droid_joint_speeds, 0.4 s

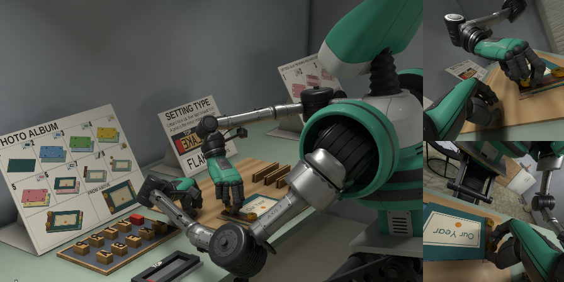R joints 91 13 -90 69 119 -90 -98, 452 33 820, -1 0 -100, -90 44 0, 17, tips 15 32 124, 24 62 125, 6 65 125, -10 40 64, -21 39 58. L joints 43 31 -29 82 101 -68 -60, 540 72 806, -4 -51 -86, -25 84 -48, 12, tips 15 -34 124, 21 -61 126, 4 -61 125, -12 -61 122, -28 -64 109. Torso joints 189. Base. Camera -424 1378 1522, 55 -78 -31, -82 -57 0

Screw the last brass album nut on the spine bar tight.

[0.08, 0.74, -0.18, 1.07, -0.44, 1.40, 2.02, 0.98, 0.000, -0.005, 0.004, 0.000, -0.003, 0.001, 0.000, -0.002, 0.001, 0.000, 0.000, -0.010, 0.002, 0.003, -0.008, 0.00, 0.00, 0.00, 0.00, 0.00, 0.00, 0.00, 0.70, 0.000, 0.000, 0.000, 0.000, 0.000, 0.000, 0.000, 0.000, 0.000, 0.000, 0.000, 0.000, 0.000, 0.000, 0.000, 0.000, 0.000, 0.000, 0.000]
